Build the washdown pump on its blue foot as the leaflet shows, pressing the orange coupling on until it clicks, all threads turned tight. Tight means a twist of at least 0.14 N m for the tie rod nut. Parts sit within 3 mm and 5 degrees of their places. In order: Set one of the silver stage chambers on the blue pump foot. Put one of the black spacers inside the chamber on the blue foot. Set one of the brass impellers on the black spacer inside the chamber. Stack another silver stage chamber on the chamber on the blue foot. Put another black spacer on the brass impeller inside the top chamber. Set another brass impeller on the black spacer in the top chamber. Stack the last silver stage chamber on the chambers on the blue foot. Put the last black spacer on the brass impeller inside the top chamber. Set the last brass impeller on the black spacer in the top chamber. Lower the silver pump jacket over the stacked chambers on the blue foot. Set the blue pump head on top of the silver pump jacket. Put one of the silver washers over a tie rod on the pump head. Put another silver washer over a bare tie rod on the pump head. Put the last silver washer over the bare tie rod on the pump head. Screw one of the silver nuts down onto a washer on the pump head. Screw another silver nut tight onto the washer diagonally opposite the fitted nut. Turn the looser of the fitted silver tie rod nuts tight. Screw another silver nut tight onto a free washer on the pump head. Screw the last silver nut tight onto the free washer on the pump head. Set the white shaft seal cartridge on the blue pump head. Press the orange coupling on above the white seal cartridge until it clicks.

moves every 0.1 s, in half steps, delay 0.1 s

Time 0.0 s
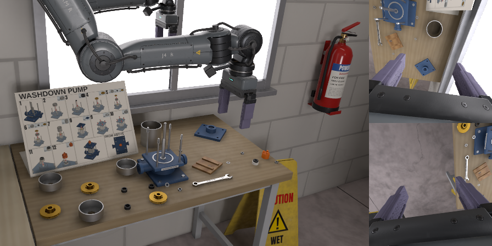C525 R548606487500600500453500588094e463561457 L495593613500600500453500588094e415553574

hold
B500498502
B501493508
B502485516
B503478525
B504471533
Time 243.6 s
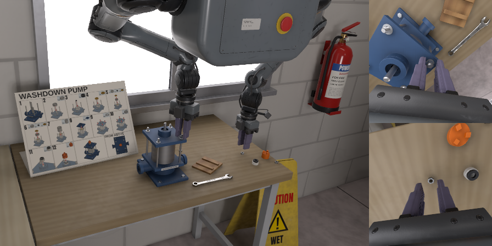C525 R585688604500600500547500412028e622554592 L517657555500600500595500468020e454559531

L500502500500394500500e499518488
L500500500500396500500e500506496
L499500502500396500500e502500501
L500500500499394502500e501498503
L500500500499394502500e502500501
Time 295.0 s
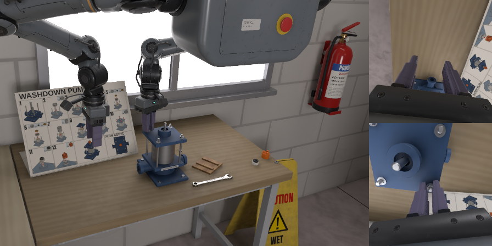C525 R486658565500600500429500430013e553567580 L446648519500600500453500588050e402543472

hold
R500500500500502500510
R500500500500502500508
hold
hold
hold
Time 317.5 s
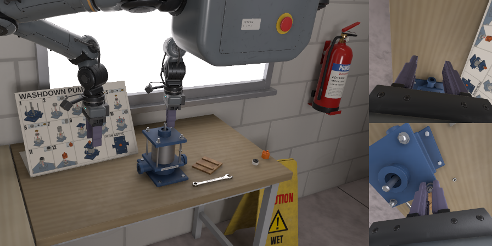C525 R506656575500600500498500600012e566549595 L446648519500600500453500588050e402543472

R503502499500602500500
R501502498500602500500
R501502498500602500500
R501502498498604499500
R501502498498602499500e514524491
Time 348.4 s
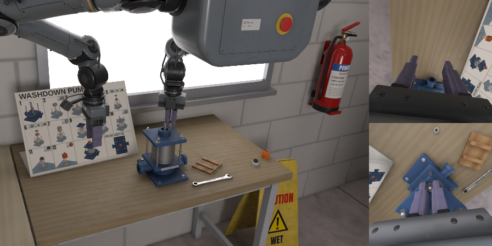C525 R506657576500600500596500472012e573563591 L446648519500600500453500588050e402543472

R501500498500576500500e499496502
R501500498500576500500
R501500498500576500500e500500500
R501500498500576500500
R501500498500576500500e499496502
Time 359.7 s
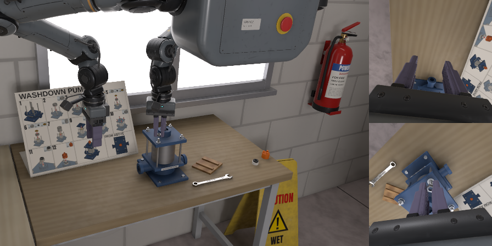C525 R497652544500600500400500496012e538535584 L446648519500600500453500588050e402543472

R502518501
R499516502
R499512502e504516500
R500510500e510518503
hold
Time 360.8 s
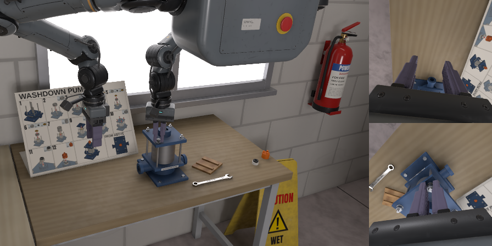C525 R497656544500600500402500519012e541543584 L446648519500600500453500588050e402543472

R500502500500604500500
R500502500500606500500
R500502500500606500500
R500502500500606500500
R500502500500606500500
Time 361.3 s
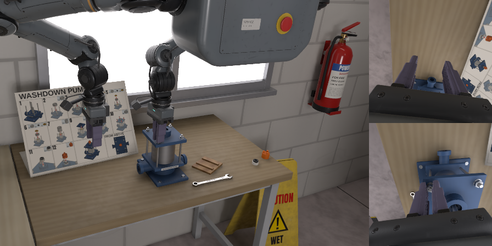C525 R497657544500600500461500592012e548554585 L446648519500600500453500588050e402543472

R500502500500606500500
R500502500500604500500
R500502500500604500500
R500502500500606500500e508514498
R501502498500606500500e503504499
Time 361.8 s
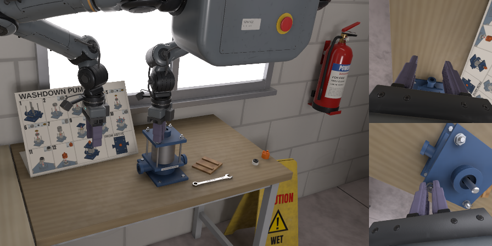C525 R497657544500600500557500582012e553561583 L446648519500600500453500588050e402543472

R501502498500604500500e500500500
R499502497500604500500e497496501
R499502497500604500500e500500500
R499502497500604500500e500500500
R499502497500604500500e503506499
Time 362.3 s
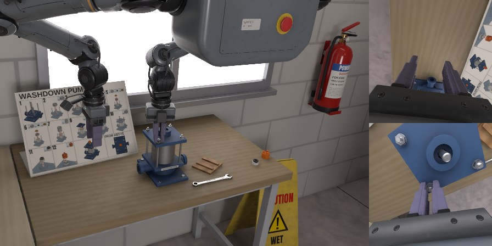C525 R497657544500600500600500497012e553561583 L446648519500600500453500588050e402543472

R499502497500604500500e500502500
R499502497499604502500e502500501
R499502497499604502500e500500500
R499502497500604500500e498498499
R498502499500604500500e499502497
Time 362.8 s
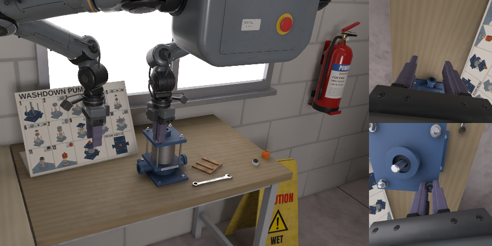C525 R497657544500600500552500415012e553561583 L446648519500600500453500588050e402543472

R498502499500604500500e498498499
R498502499499606502500e503504499
R498502499499598502500e500500500
R498500499500560500500
R498500499500520500500
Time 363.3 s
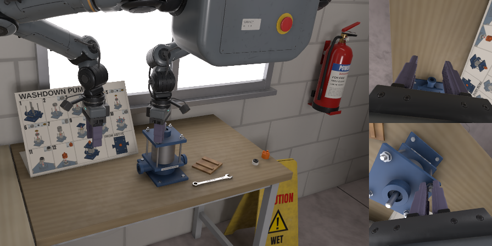C525 R497657544500600500463500407012e552561583 L446648519500600500453500588050e402543472

hold
hold
hold
R498500499499500502508
R498498499499492502500
R498498499500456500500e488480505
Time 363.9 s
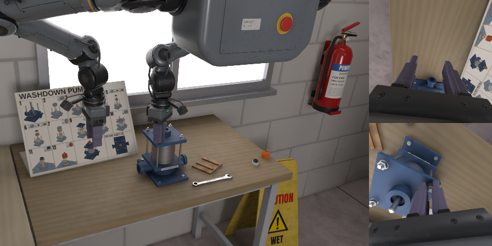C525 R497657544500600500460500408012e553561583 L446648519500600500453500588050e402543472

R498498499500416500500
R499500502500398500500
R502500501500394500500e477464506
R500500500500394500500
R500500500500394500500
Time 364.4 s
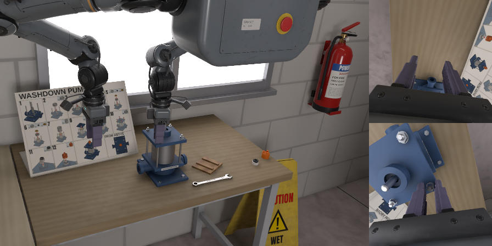C525 R497657544500600500541500409020e547552585 L446649519500600500453500588050e402543471

R500500500500394500500e474462498
R500500500500394500500
R500500500500394500500
R500500500500394500500
R500498500500396500500e483482493
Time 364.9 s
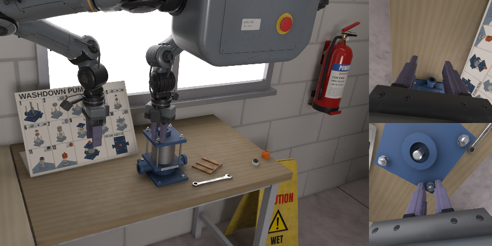C525 R497657544500600500599500486020e540542584 L446648519500600500453500588050e402543472

R500498500500396500500e498498499
R502500501500394500500e498498499
R502502501500394500500e496496498
R500500500500394500500e500502500
R500500500500394500500e504506502
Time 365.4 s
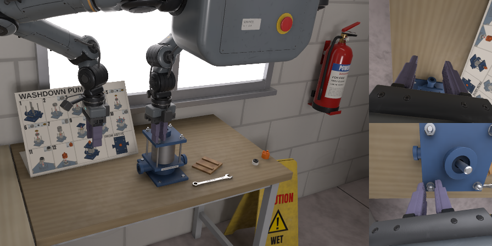C525 R497657544500600500565500576020e540541583 L446648519500600500453500588050e402543472

R500500500500394500500e498498499
R500500500500394500500e498496499
R499500502500394500500e502500501
R500500500500394500500e502502501
R500500500500394500500e500500500
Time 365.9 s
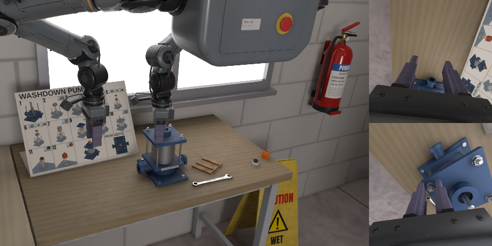C525 R497657544500600500470500595020e540541583 L446648519500600500453500588050e402543472

R500500500500394500500e504504502
R500500500500396500500e500500500
R500500500500396500500e496496498
R498500499500394500500e500498500
R500500500500400500500
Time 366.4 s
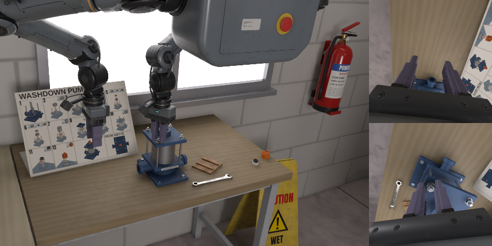C525 R497657544500600500404500526020e539541583 L446648519500600500453500588050e402543472

R500500500500438500500e494488499
hold
hold
R500500500500500500489
hold
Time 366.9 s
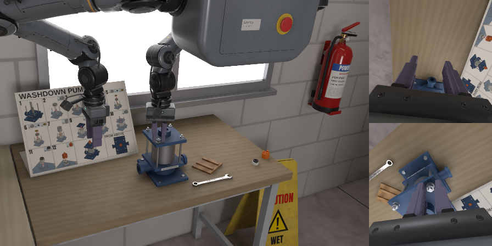C525 R497657544500600500401500489020e539540583 L446648519500600500453500588050e402543472

hold
hold
hold
hold
R500500500500508500500
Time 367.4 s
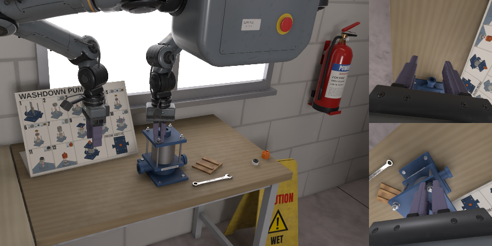C525 R497657544500600500401500489012e539540583 L446648519500600500453500588050e402543472

R500500500500546500500
R500500500500584500500
R500500500500602500500
R500500500500604500500
R500500500499606502500
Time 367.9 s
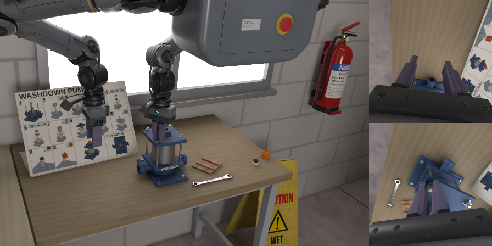C525 R497657544500600500419500558012e544548584 L446648519500600500453500588050e402543472

R500500500499606502500
R500500500500606500500
R500500500500606500500
R500500500500606500500
R501500498500604500500
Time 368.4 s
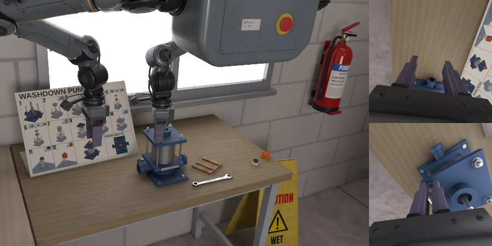C525 R497657544500600500496500600012e549556584 L446648519500600500453500588050e402543472

R501500498500604500500e516526495
R501500498499606502500e508510498
R501500498499606502500e502498501
R501500498498606499500e500500500
R499500497498606499500e497498501
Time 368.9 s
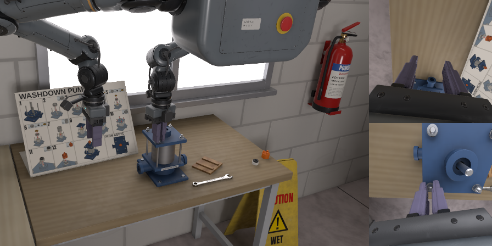C525 R497657544500600500588500548012e553561583 L446648519500600500453500588050e402543472

R499500497500606500500
R499500497500604500500e501502498
R499500497500606500500e499498502
R499500497500606500500e499498502
R499500497499606502500e499498502
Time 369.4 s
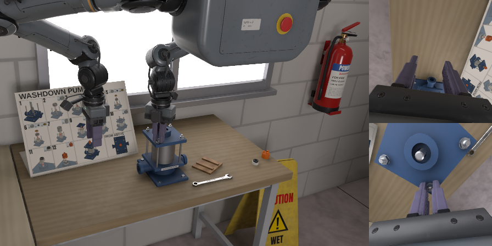C525 R497657544500600501588500452012e553562583 L446649519500600500453500588050e402543472

R499500497499606502500e502500501
R499500497499606502500e500498500
R498500499500606500500e500500500
R498500499498606499500e500500500
R498500499499606502500e504504500
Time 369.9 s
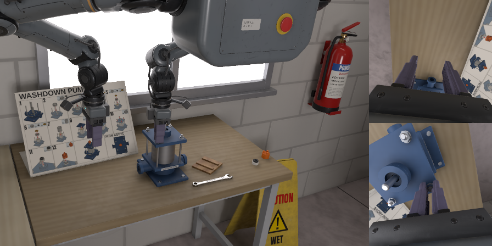C525 R497657544500600500506500400012e552561583 L446649519500600500453500588050e402543472

R498500499499598502500e502500501
R498500499500560500500
R498500499500520500500
hold
hold
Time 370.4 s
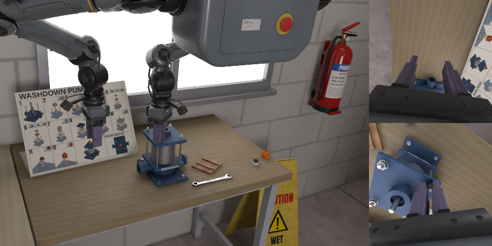C525 R497657544500600500460500408012e553562583 L446648519500600500453500588050e402543472

R498500499500500500508
hold
hold
hold
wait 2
R502500501500476500500
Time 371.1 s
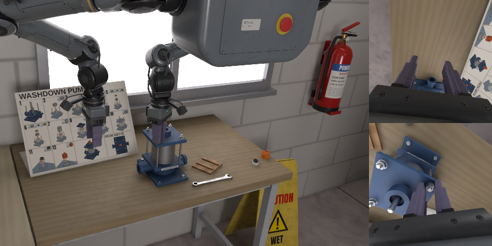C525 R496657544500600500460500408020e552562583 L446648519500600500453500588050e402543471

R500500500500434500500
R500500500500404500500e482466508
R500500500500394500500
R499498502500394500500
R500500500500394500500e478462504
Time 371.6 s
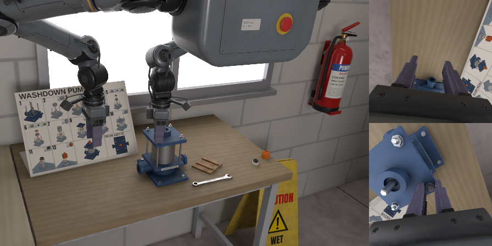C525 R497657544500600500532500405020e548554584 L446648519500600500453500588050e402543472

R500500500500394500500
R500500500500396500500
R500500500500396500500e476460498
R500500500500394500500
R500498500500394500500
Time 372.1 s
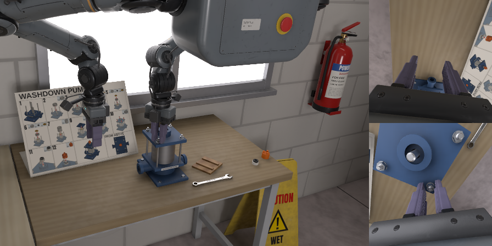C525 R497657544500600500597500476020e541544584 L446648519500600500453500588050e402543472

R500498500500394500500e490484497
R500500500500394500500e502502501
R500500500500394500500e503510499
R502500501500394500500e498498499
R499500502500396500500e496496498
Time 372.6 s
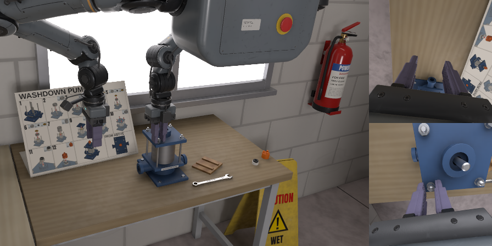C525 R497657544500600500572500569020e540542583 L446648519500600500453500588050e402543472

R500500500500394500500e500502500
R501500498500394500500e502504501
R502500501500394500500e502502501
R499500502500394500500e502502501
R500500500500394500500e498498499
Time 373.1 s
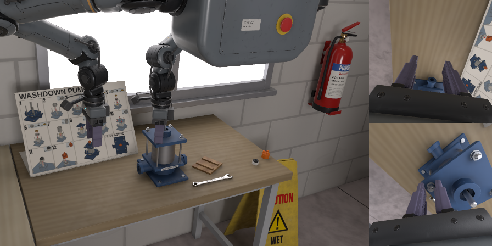C525 R497657544500600500480500598020e540542584 L446648519500600500453500588050e402543471

R500500500500394500500e496496498
R500500500500394500500e500498500
R500500500500396500500e504504502
R500500500500396500500e495496497
R500500500500394500500e493494496
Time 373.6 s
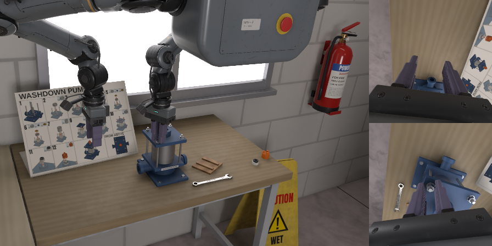C525 R497657544500600500407500536020e539541583 L446649519500600500453500588050e402543472

R500500500500418500500e498496499
R501500498500460500500
hold
hold
R500500500500502500490
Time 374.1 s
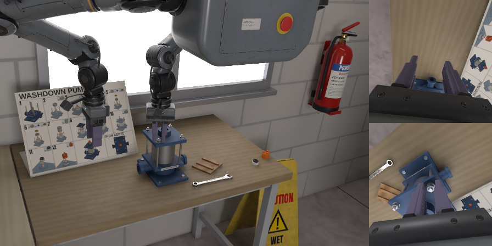C525 R497657544500600500401500489020e539540583 L446648519500600500453500588050e402543472

hold
hold
hold
hold
hold
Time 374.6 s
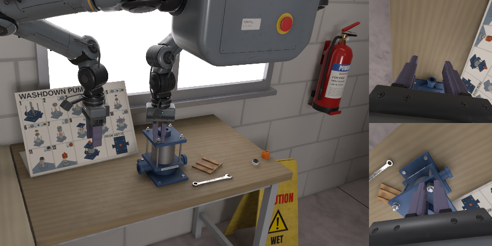C525 R497657544500600500401500489012e539540583 L446648519500600500453500588050e402543472

R500500500500524500497
R500500500500566500500
R500500500500596500500
R500500500499604502500
R500500500499604502500
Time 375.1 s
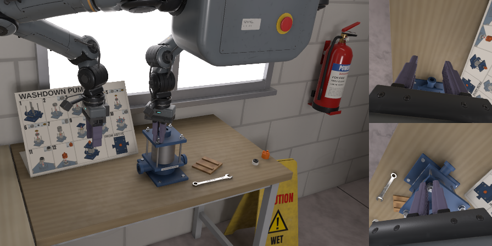C525 R497657544500600500409500541012e544547584 L446648519500600500453500588050e402543472

R500500500500606500500
R500500500500606500500
R500500500500606500500
R500500500500606500500
R501500498499604502500
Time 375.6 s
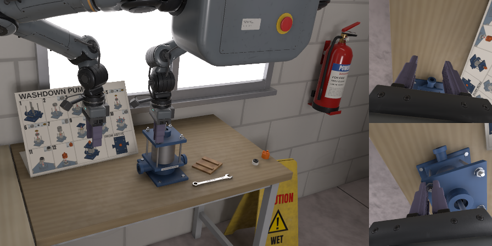C525 R497657544500600501476499597012e549555584 L446648519500600500453500588050e402543472

R501500498499606502500
R501500498498606499500e509516496
R501500498498606499500e501506498
R501500498500604500500e499498502
R501500498500604500500e497498501
